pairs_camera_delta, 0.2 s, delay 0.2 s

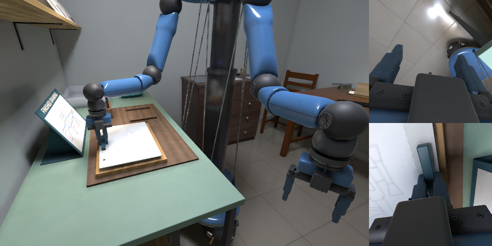R -362 81 832, -1 91 41, -93 15 -34, 15. L 307 198 458, -1 91 41, -80 -26 54, 94. Base. Camera 481, 1 -91 -41

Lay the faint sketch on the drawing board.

R: position x=+0 y=+10 z=+5 rotation rx=+0.1 ry=+0.0 rz=-0.2 grip=-15 | L: position x=+0 y=+0 z=+0 | base forward=+0 left=+0 turn_left=+0.0
